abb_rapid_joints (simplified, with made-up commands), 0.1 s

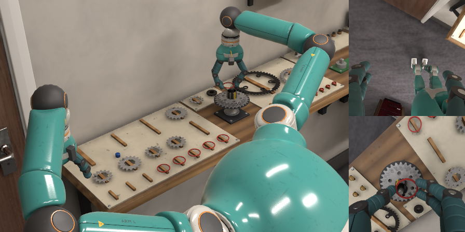R joints 112 122 -79 96 110 -96 -30, 380 -557 977, 2 4 -100, 85 52 3, 34, tips 0 -28 145, 12 23 147, -12 23 147. L joints 159 88 -95 110 -53 105 -33, 399 252 1105, 0 0 -100, 0 -100 0, 126, tips 0 75 145, 12 -74 147, -12 -74 147. Torso joints 373. Base. Camera -331 964 1913, 44 -72 -53, -87 -50 -5
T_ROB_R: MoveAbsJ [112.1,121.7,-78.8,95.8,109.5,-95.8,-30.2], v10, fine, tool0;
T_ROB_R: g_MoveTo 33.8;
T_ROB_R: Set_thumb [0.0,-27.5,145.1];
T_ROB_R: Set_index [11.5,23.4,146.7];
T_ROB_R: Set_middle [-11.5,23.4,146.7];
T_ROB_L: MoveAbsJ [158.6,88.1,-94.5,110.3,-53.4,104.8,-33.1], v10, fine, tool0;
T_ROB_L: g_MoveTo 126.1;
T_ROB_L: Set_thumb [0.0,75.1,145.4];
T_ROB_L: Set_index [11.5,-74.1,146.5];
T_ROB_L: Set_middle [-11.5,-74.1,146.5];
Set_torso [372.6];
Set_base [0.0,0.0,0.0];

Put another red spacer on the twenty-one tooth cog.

T_ROB_R: MoveAbsJ [110.2,122.3,-80.9,94.0,109.1,-92.7,-33.7], v200, fine, tool0;
T_ROB_R: g_MoveTo 19.1;
T_ROB_R: Set_thumb [0.0,-20.4,143.4];
T_ROB_R: Set_index [11.5,18.6,145.7];
T_ROB_R: Set_middle [-11.5,18.2,145.5];
Set_base [0.0,-0.2,0.0];
